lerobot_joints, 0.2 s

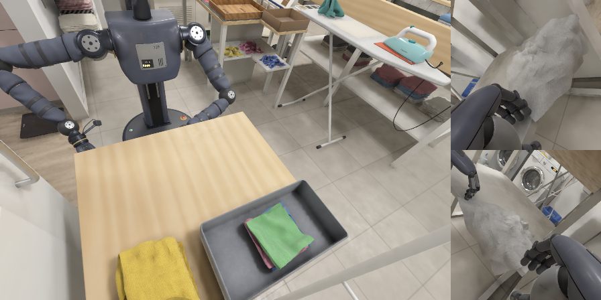R joints 35 88 -81 120 -27 -16 100, 416 -337 547, 26 10 -96, 89 36 28, 40, tips 15 19 124, 21 74 126, 4 75 125, -12 75 122, -28 77 109. L joints 44 23 -83 92 8 -44 47, 514 -38 469, 22 -6 -97, -73 65 -21, 40, tips 15 -19 124, 22 -75 125, 4 -74 125, -12 -75 121, -28 -77 109. Torso joints 428. Base. Camera 1082 -160 1389, -52 36 -77, 44 89 12
{"right_j1.pos": 34.9, "right_j2.pos": 88.1, "right_j3.pos": -81.5, "right_j4.pos": 119.8, "right_j5.pos": -27.1, "right_j6.pos": -15.9, "right_j7.pos": 99.9, "right_grip.pos": 42, "right_thumb_x.pos": 15.2, "right_thumb_y.pos": 19.4, "right_thumb_z.pos": 124.4, "right_index_x.pos": 21.1, "right_index_y.pos": 74.4, "right_index_z.pos": 125.5, "right_middle_x.pos": 4.0, "right_middle_y.pos": 74.8, "right_middle_z.pos": 125.0, "right_ring_x.pos": -12.4, "right_ring_y.pos": 75.2, "right_ring_z.pos": 121.7, "right_little_x.pos": -27.8, "right_little_y.pos": 76.7, "right_little_z.pos": 109.4, "left_j1.pos": 43.8, "left_j2.pos": 22.6, "left_j3.pos": -83.0, "left_j4.pos": 91.9, "left_j5.pos": 7.8, "left_j6.pos": -43.9, "left_j7.pos": 47.4, "left_grip.pos": 42, "left_thumb_x.pos": 15.2, "left_thumb_y.pos": -19.3, "left_thumb_z.pos": 124.1, "left_index_x.pos": 21.8, "left_index_y.pos": -75.1, "left_index_z.pos": 125.1, "left_middle_x.pos": 3.8, "left_middle_y.pos": -74.1, "left_middle_z.pos": 125.4, "left_ring_x.pos": -12.2, "left_ring_y.pos": -75.1, "left_ring_z.pos": 121.5, "left_little_x.pos": -27.7, "left_little_y.pos": -76.5, "left_little_z.pos": 109.1, "t1.pos": 427.5, "forward.pos": 0.0, "left.pos": 0.0, "turn_left.pos": 0.0}

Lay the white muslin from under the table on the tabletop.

{"right_j1.pos": 34.9, "right_j2.pos": 88.0, "right_j3.pos": -81.5, "right_j4.pos": 119.8, "right_j5.pos": -26.7, "right_j6.pos": -15.9, "right_j7.pos": 99.6, "right_grip.pos": 42, "right_thumb_x.pos": 15.3, "right_thumb_y.pos": 19.1, "right_thumb_z.pos": 124.4, "right_index_x.pos": 21.1, "right_index_y.pos": 73.8, "right_index_z.pos": 125.6, "right_middle_x.pos": 3.9, "right_middle_y.pos": 74.7, "right_middle_z.pos": 125.0, "right_ring_x.pos": -12.4, "right_ring_y.pos": 75.2, "right_ring_z.pos": 121.6, "right_little_x.pos": -27.8, "right_little_y.pos": 77.0, "right_little_z.pos": 109.3, "left_j1.pos": 43.7, "left_j2.pos": 22.8, "left_j3.pos": -83.2, "left_j4.pos": 91.8, "left_j5.pos": 8.2, "left_j6.pos": -44.0, "left_j7.pos": 47.2, "left_grip.pos": 40, "left_thumb_x.pos": 15.3, "left_thumb_y.pos": -19.3, "left_thumb_z.pos": 124.1, "left_index_x.pos": 20.8, "left_index_y.pos": -71.8, "left_index_z.pos": 126.1, "left_middle_x.pos": 3.8, "left_middle_y.pos": -74.2, "left_middle_z.pos": 125.4, "left_ring_x.pos": -12.2, "left_ring_y.pos": -74.7, "left_ring_z.pos": 121.4, "left_little_x.pos": -27.6, "left_little_y.pos": -76.5, "left_little_z.pos": 109.0, "t1.pos": 427.4, "forward.pos": -0.1, "left.pos": 0.0, "turn_left.pos": 0.0}
